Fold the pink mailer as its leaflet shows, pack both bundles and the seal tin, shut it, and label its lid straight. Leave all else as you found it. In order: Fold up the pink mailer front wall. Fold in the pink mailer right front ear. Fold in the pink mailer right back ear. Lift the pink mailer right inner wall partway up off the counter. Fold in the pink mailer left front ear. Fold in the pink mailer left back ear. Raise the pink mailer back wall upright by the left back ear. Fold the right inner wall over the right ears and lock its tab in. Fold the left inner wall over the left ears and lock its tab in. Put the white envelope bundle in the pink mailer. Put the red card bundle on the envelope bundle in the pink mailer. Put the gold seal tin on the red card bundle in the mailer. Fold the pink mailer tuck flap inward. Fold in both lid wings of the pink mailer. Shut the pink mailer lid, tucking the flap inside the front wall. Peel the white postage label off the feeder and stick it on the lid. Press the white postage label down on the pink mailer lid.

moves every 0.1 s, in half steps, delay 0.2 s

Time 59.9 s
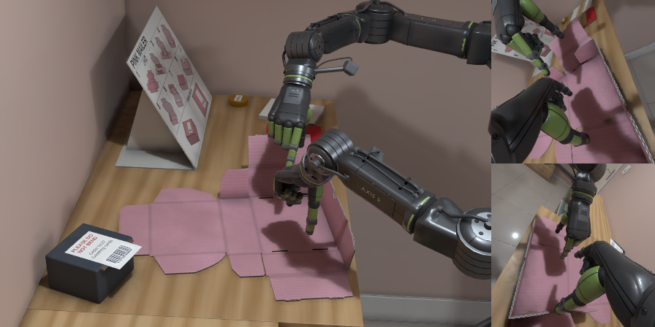C529 R532684594499600495472495404070t515488623i515601625m506543574r490540566l479539560e582640680 L534701564492600500532503405058t515503624i515404626m506456574r490460566l479461559e598665490

hold
R504522493506510498500 L510492491502484499500
R507546488510518497500 L519486482502470501500
R507554489506514498500 L525486478504464501500
R503552495 L525490478504464501500
R502554499 L523492480504464501500
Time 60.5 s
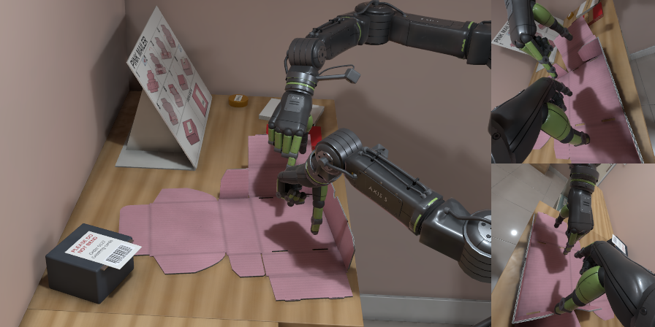C529 R532689593500600499465499406070t515488623i515601625m506543574r490540566l479539560e581640678 L536700562492600500543504410058t515503624i515404626m506456574r490460566l479461559e601665486

R501554502 L523494480504464501500
R501554502e498520494 L521494481506464500500
R502554499 L523494480506464500500
R502552499 L523494478504464501500
R502550501 L523494478504464501500
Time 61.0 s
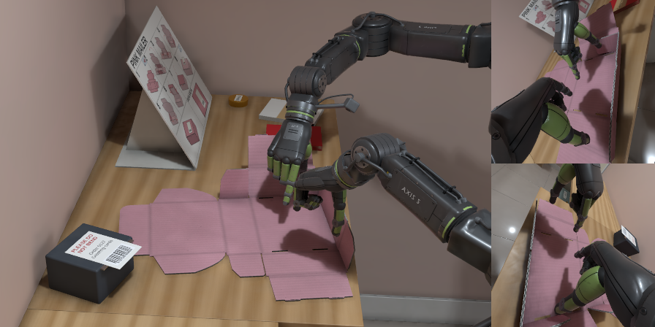C529 R533704592500600500463500407070t515488623i515601625m506543574r490540566l479539560e581647678 L542698556491600503571508430058t515503624i515404626m506456574r490460566l479461559e609665478

R502530501 L523494480504464501500
L523492480504464501500
L523492480504464501500
L523496480504464501500
L522498483506464500500
